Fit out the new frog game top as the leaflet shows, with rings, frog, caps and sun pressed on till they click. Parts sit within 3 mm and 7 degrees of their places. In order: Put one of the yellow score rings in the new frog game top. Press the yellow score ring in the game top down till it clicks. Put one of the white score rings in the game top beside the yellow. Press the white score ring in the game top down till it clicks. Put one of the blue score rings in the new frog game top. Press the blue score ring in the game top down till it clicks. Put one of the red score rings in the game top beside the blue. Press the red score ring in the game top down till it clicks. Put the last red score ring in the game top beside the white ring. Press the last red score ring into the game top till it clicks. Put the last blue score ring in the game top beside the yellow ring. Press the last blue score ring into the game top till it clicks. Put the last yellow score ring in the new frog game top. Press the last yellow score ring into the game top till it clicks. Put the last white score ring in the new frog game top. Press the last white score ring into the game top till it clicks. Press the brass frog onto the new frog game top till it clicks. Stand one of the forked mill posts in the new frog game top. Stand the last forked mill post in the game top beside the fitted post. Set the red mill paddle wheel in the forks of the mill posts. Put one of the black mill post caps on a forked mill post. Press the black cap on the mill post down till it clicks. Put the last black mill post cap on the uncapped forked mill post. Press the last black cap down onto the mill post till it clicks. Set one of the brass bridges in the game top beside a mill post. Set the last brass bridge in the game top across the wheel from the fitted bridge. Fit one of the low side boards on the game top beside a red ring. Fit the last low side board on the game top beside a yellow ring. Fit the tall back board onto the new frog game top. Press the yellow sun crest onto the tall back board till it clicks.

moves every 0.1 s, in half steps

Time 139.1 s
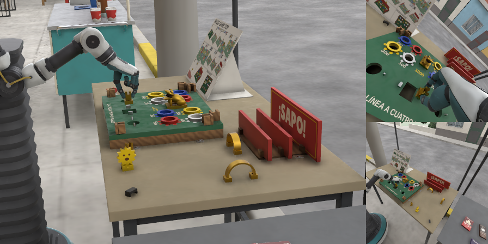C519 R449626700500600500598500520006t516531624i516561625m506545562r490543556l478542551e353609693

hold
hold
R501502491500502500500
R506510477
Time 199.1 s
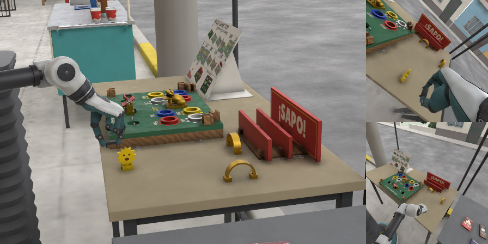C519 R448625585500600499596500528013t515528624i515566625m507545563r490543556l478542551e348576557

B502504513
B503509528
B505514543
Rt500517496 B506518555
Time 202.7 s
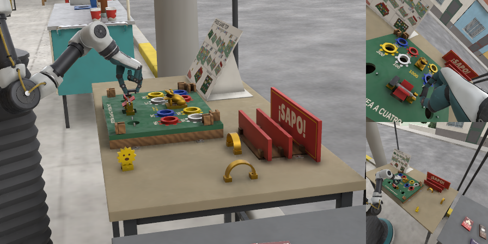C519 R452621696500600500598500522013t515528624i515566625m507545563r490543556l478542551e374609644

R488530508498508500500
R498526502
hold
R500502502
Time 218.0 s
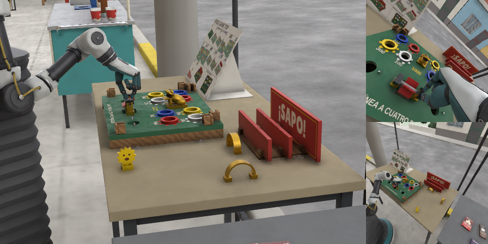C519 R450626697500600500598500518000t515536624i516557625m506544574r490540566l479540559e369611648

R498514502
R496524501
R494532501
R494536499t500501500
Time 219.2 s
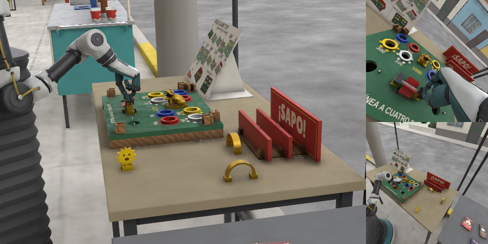C519 R450626696500600500598500518000t515541623i517554624m506544573r490540564l479540558e368611647

R502458502500500500500t500494502i499505502m500500502r500500502l500500502
R499466504r500500502
R497480503r500500501l500500501
Rt500499500i500501500
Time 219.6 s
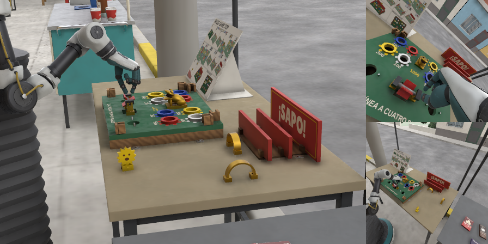C519 R450621697500600500598500518000t515536625i516558626m506544574r490540566l479539559e371610648

hold
hold
hold
hold
B502493495
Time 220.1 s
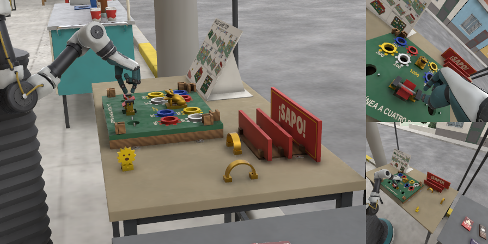C519 R450621696500600500598500518001t515535624i516558626m506544574r490540566l479539559e372610648

B505482487
B509469477
B512458468
B515450462
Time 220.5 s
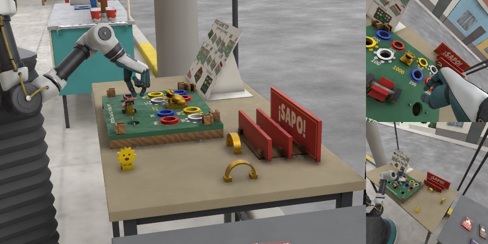C519 R462621679500600500599500511001t515535624i516558626m506544574r490540566l479539559e379610637

B516445459
B516443458
B515444458
B514449462
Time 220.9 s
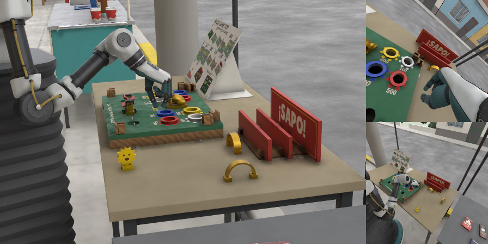C519 R480621648500600500600500499001t515535624i516558626m506544574r490540566l479539559e391610618

B511458469
B509468476
B505480485
hold
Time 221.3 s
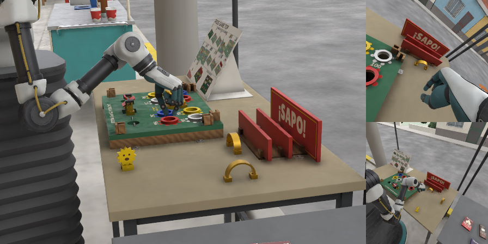C519 R487621631500600501600500493001t515535624i516558626m506544574r490540566l479539559e397611607

hold
hold
hold
hold
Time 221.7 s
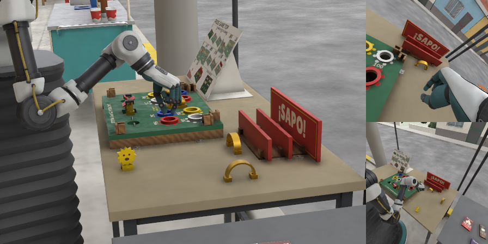C519 R485621633500600500600500493001t515535624i516558626m506544574r490540566l479539559e397610606

hold
hold
hold
hold
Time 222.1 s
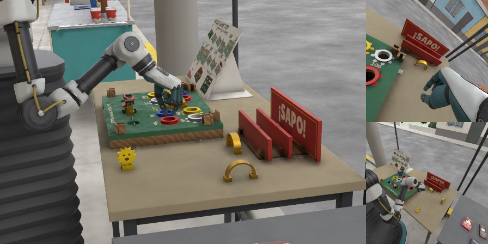C519 R486621632500600500600500493001t515535624i516558626m506544574r490540566l479539559e397610605

Ri500501500
R500498502t499493502i500510502m500500507
Rt499477503i499526503m499505526
Rt500463501i505538500m498530545
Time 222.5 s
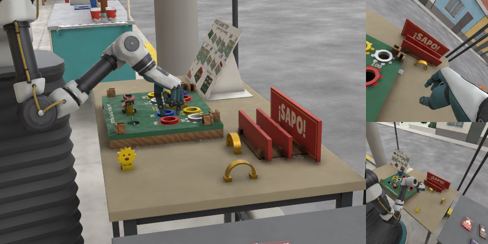C519 R486621632500600500600500493025t514521627i516577629m505545593r490540566l479539559e397610605

Rt501462497i506535496m499555542
Rt501474495i506521495m501551522
Ri504511497m502534505
Rm502515499
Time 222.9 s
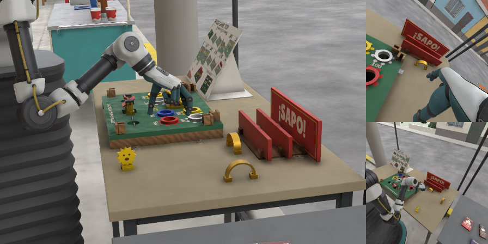C519 R486621632500600500600500493096t515489623i523603625m506603626r490540566l479539559e397610605

hold
Rt500503501i501497501m500498500
R508498492500506500500t500518502i500488501m500488500
R517500479500516500500m500488500
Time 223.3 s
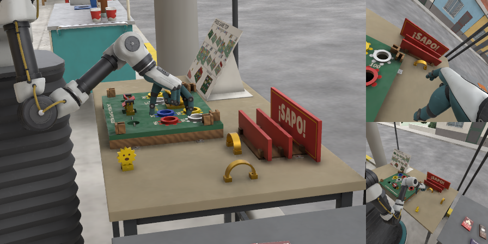C519 R487621631500600500600500490084t515498625i523596626m506598625r490540566l479539559e398610604

R533504465500528500500t500513500i500490499m500488500
R544506454500536500500t500510500i500490500m500488500
R552508448498542500500t500513500i500488500m500488500
R552506446498542500500t500514500i500488500m500488500
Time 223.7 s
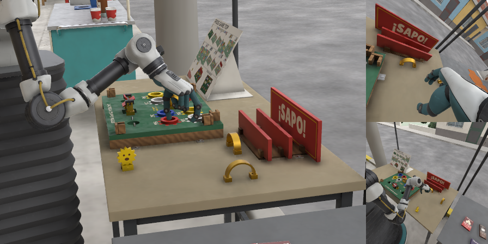C519 R496623622500600500594500466054t515514625i523583626m506583625r490540566l479539559e404607599

R552506446500544500500i500489500m500488500
R552506444500542498500t500500499i500499500m500499500
R552508446500542498500t500505499i500497499m500497499r500500499l500500499
R550508444498542500500t500499500i500498500m500499500r500501500l501500500
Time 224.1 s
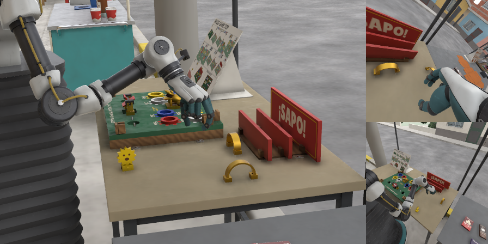C519 R506625610500600501581501441041t515521624i523576625m506577625r490540566l478539559e413604597

R552506444498544500500t500505500i500495500m500495500r500500499
R552506444498544500500t500499500i500500501m500499500r500500501
R552506446500544500500t500503500i500499500m500499500
R550506446500542500500t500499500i500498500m500499500
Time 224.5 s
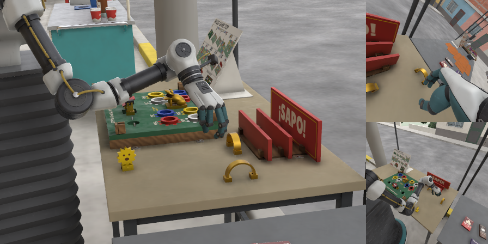C519 R516627599499600501560501420037t515522624i523574626m506574625r490540566l479539559e424600599

R550506444498542498500t500503500i500496500m500498500r500500499
R550506444498542498500t500510498i500494499m500494499r500500497l500500498
R550506446498542500500t500499500i500499500m500499500r500501500l499500500
R550504446500542500500i500502500r500500501l500500501
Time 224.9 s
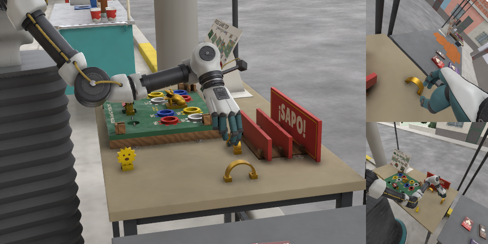C519 R527629588499600500534501406029t515526623i523570625m506570625r490540565l478539559e436594604

R540504454500536500500
R529500467498526498500i500501500
R515498481498516498500
R504498492
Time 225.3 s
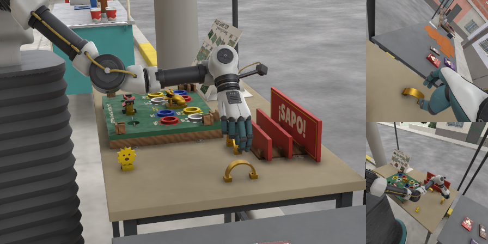C519 R533630582500600500518500402035t515522624i523572625m506572625r490540566l479539560e446586609

hold
hold
R498496502
hold
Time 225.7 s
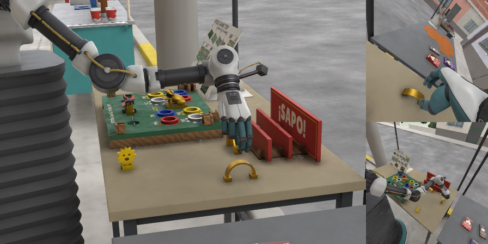C519 R532630581500600500518500402035t515522624i523572625m506572625r490540566l479539560e446586609

hold
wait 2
R494494500
hold
hold
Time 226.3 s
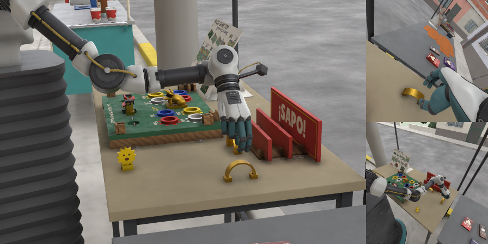C519 R532630581500600500518500402035t515522624i523572625m506572625r490540566l479539560e446586609

hold
R494520498
R492544498
R492554498t500506499i500497499m500498499r500500499l500500499
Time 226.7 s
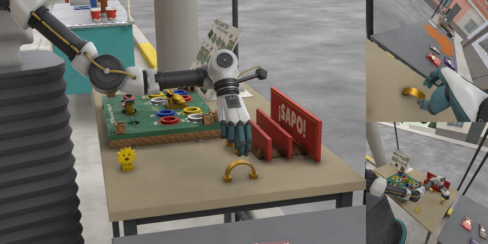C519 R532634581500600500518500402035t515522624i523572625m506572625r490540566l479539560e445587609

R496544500t500504500i500495500m500496500r499500500l500500499
R496526500r499500500l501500500
R496510500t500502501i500497501m500496501r500500501l500500501
R496500500t500503500i500495500m500496500
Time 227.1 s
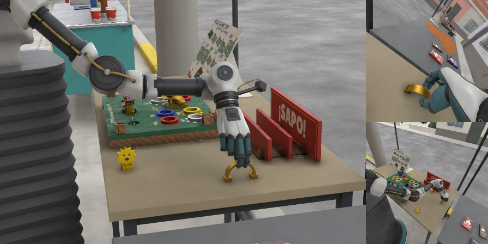C519 R531641581500600500518500402026t515526624i523567626m506568625r490540566l479539560e445587611

Rt500503500i500494500m500495500
Rt499504500i500494500m500495500
Ri500499500m500495500
Rt499500500i500498499m500499500
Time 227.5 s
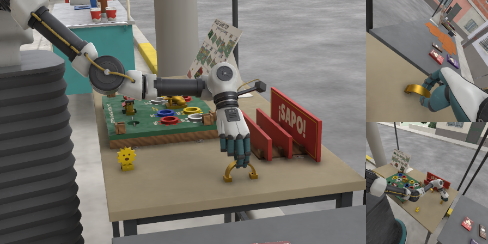C519 R531641581500600500518500402019t515528625i524563626m506563626r490540567l478539560e445587611

Rt501508498i499494498m500497498r500500498l501500499
Rt502515495i499491497m499494497r500500497l501500497
Rt502520493i498489497m499492496r500500497
Rr500500497l501500497
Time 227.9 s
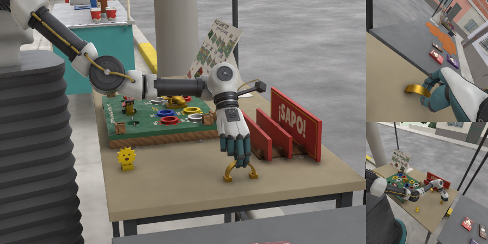C519 R531641581500600500518500402017t515530624i524562625m506562625r490540564l479539558e445587611

R496482502t502519494m500491496r500500497l501500497
R496458502i499488496r500500497
R492430504500496500500r500500497l500500498
R480408513500488500500r500500497l500500498
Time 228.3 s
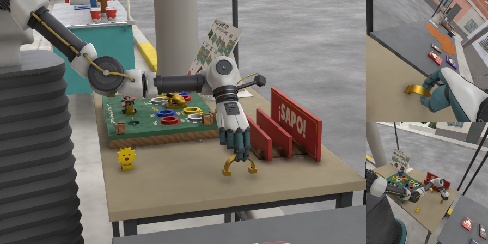C519 R531635581500600500519500402017t515530624i524561626m507562625r490540560l479539555e444588609

R465410523500478500500
R451428536500468500500i498489496m499491497r500501498l500501498
R444456542500464500500
R440478548500460502500
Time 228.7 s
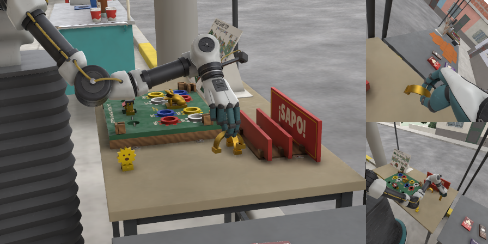C519 R523622587500600500537500407017t515530624i524561626m506562625r490540558l479540552e435593600

R440490548500460502500r500501499l500501499
R442496546500460502500
R442496546500460500500
R442496546502460500500r499501499l500501499
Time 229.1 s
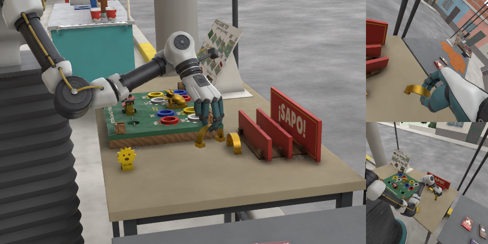C519 R512621596500600499560500420017t515530624i524561625m506562625r490541557l478541551e423598593

R440496546502460500500
R442496544502462500500
R452496540500468500500
R463494531500474502500
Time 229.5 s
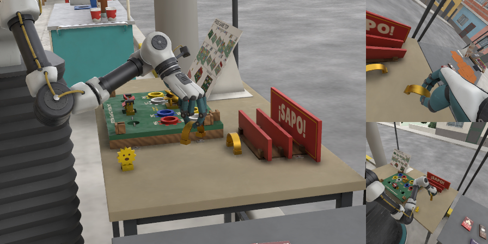C519 R501621605500600500579500438017t515530624i524561625m506562625r490542556l478542551e413600587

R477496521500484502500
hold
R498500504500498500500
R500498502
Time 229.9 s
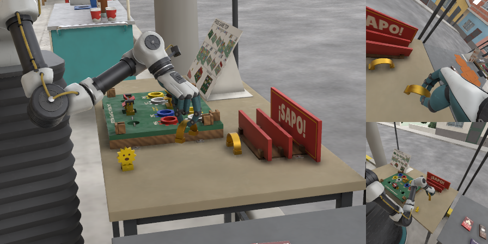C519 R498621607500600500583500444017t515530624i524561625m506562625r490542556l478542551e410600586

hold
hold
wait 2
R500496504
R502496504
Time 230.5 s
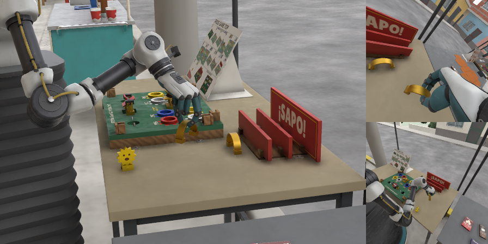C519 R498621607500600500583500444017t515530624i524561625m506562625r490542556l478542551e410600586

hold
hold
hold
hold
B496500506
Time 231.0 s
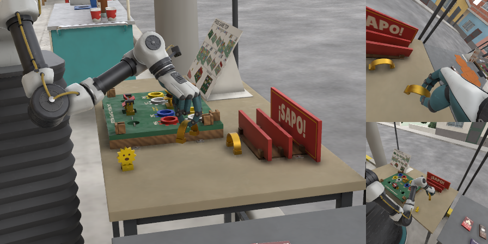C519 R499621607500600500583500444017t515530624i524561625m506562625r490542556l478542551e410600586

B490500517
B483501530
Rt503520494i497489496m500491496r500501500 B476501541
B469500551
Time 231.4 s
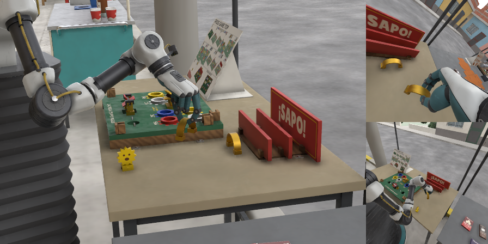C519 R497621615499600500587500451017t515530624i524561625m506562625r490542556l478542551e410600587

B463500560
B459500568
B456499573
B454499578
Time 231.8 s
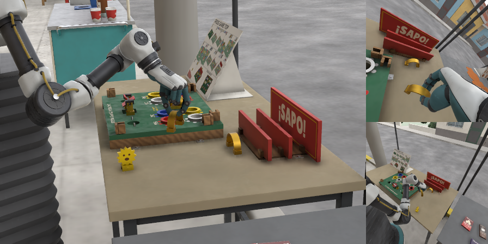C519 R489621633500600500595500468017t516530624i523561626m507561625r490543556l478542551e409600590

B452499581
B453499581
B455499577
B456499574
